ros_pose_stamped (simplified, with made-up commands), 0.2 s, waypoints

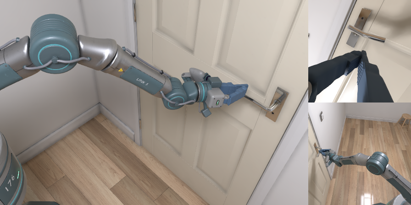R 919 229 1077, 95 25 -17, -27 95 -17, 0. Camera 631 -477 1782, -1 67 -74, 100 1 0
pose: {position: {x: 0.9187, y: 0.2286, z: 1.0768}, orientation: {x: -0.163, y: 0.747, z: 0.024, w: 0.644}}
gripper: {position: 0.0000}

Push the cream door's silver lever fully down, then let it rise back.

pose: {position: {x: 0.9401, y: 0.2430, z: 1.0699}, orientation: {x: -0.158, y: 0.726, z: 0.031, w: 0.668}}
gripper: {position: 0.0001}
